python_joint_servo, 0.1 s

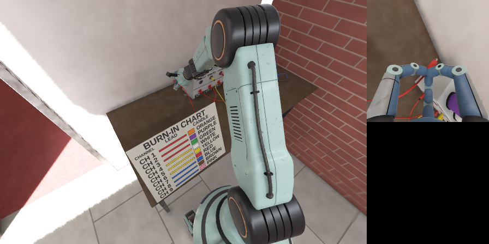R joints 16 36 97 81 18 -40, 664 -115 189, 65 12 -75, 53 -78 34, 1, tips 0 -9 133, 5 3 130, -8 6 134. Torso joints 306. Base. Head -28 54. Camera 35 176 749, 52 -28 -81, -47 -88 0
arm.servo_j([0.276, 0.630, 1.690, 1.408, 0.319, -0.703])
arm.gripper.move(0.001)
arm.move_thumb(0.000, -0.009, 0.133)
arm.move_index(0.005, 0.003, 0.130)
arm.move_middle(-0.008, 0.006, 0.134)
torso.move(0.306)
base.move(0.000, 0.000, 0.000)
head.move(-0.486, 0.940)

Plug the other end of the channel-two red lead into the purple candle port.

arm.servo_j([0.390, 0.602, 1.783, 1.600, 0.375, -0.959])
arm.gripper.move(0.008)
arm.move_thumb(0.000, 0.008, 0.120)
arm.move_index(-0.012, -0.007, 0.114)
arm.move_middle(0.013, -0.008, 0.113)
